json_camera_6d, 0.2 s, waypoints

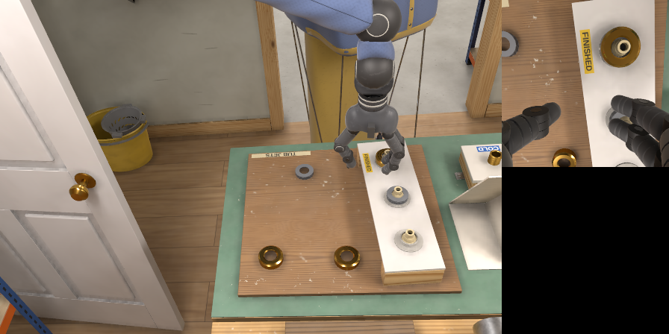R 279 -13 1156, 13 69 71, 97 4 -22, 58, tips 0 -41 177, 15 40 178, -15 40 178. Base. Camera 1880, -13 -69 -71
{"arm": {"position": [0.279, -0.013, 1.156], "rotation": [0.182, -0.723, 0.666, 0.975, 0.044, -0.219], "gripper": 0.058, "thumb": [0.000, -0.041, 0.177], "index": [0.015, 0.040, 0.178], "middle": [-0.015, 0.040, 0.178]}, "base": [0.000, 0.000, 0.000]}

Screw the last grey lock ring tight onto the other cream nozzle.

{"arm": {"position": [0.248, -0.024, 1.180], "rotation": [-0.077, -0.713, 0.697, 0.990, -0.139, -0.033], "gripper": 0.058, "thumb": [0.000, -0.041, 0.177], "index": [0.015, 0.040, 0.178], "middle": [-0.015, 0.041, 0.178]}, "base": [0.000, 0.000, 0.000]}
